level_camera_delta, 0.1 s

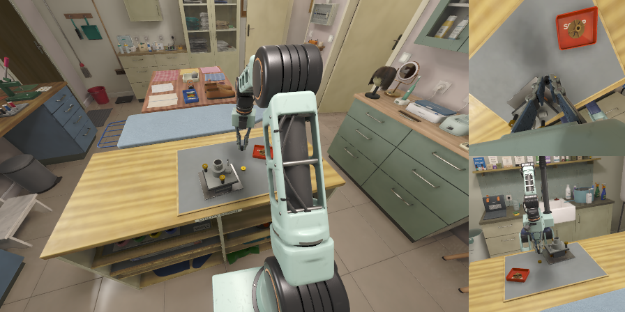R 38 511 607, -1 100 1, 99 1 -13, 13. Base. Camera 649, 0 69 72, 100 0 0

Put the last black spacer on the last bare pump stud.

R471470471499504500494
